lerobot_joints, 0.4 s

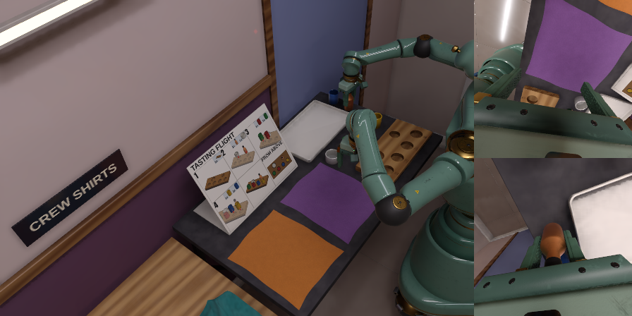R joints 99 24 -96 65 -119 100 -157, 620 -181 46, 0 1 -100, 23 97 1, 39. L joints 103 75 -71 127 154 -135 14, 377 329 188, -1 0 -100, 100 -1 -1, 110. Torso joints 268. Base. Camera 34 1321 1276, 47 -54 -69, -82 -56 -12
{"right_j1.pos": 99.2, "right_j2.pos": 24.4, "right_j3.pos": -96.3, "right_j4.pos": 64.5, "right_j5.pos": -118.7, "right_j6.pos": 99.8, "right_j7.pos": -157.4, "right_grip.pos": 36, "left_j1.pos": 102.7, "left_j2.pos": 74.6, "left_j3.pos": -71.4, "left_j4.pos": 127.0, "left_j5.pos": 154.1, "left_j6.pos": -135.2, "left_j7.pos": 14.3, "left_grip.pos": 100, "t1.pos": 268.3, "forward.pos": 0.0, "left.pos": 0.0, "turn_left.pos": 0.0}

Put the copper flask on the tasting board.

{"right_j1.pos": 106.8, "right_j2.pos": 26.9, "right_j3.pos": -96.6, "right_j4.pos": 72.3, "right_j5.pos": -117.2, "right_j6.pos": 106.3, "right_j7.pos": -155.8, "right_grip.pos": 30, "left_j1.pos": 102.7, "left_j2.pos": 74.6, "left_j3.pos": -71.4, "left_j4.pos": 127.1, "left_j5.pos": 154.1, "left_j6.pos": -135.2, "left_j7.pos": 14.3, "left_grip.pos": 100, "t1.pos": 268.4, "forward.pos": 0.0, "left.pos": 0.0, "turn_left.pos": 0.0}
